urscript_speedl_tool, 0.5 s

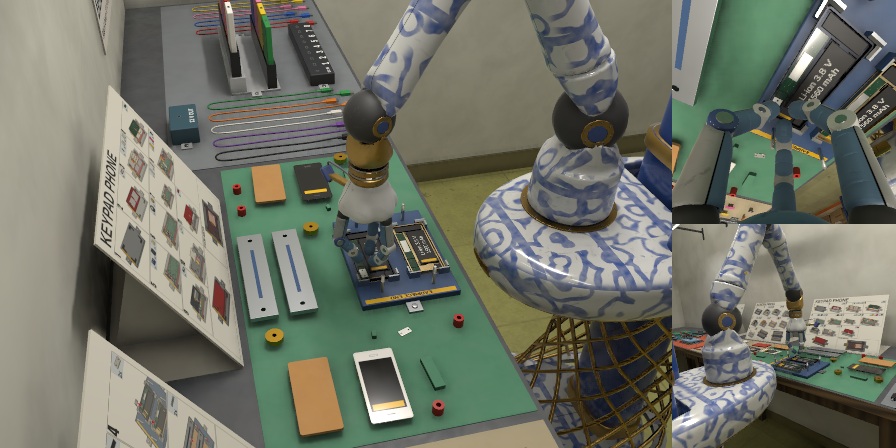R 44 715 835, 1 100 0, 97 -1 23, 12, tips 0 -14 147, 12 7 146, -12 7 147. Base. Camera 768, -1 62 79, 100 1 0

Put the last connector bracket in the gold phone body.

speedl(in_tool([-0.092, 0.017, -0.044, 0.00, 0.00, 0.84]), a=5)
rq_move(220)
set_thumb([0.000, -0.004, 0.000])
set_index([0.004, 0.002, 0.000])
set_middle([-0.003, 0.002, 0.000])
set_base([0.000, 0.000, 0.000])
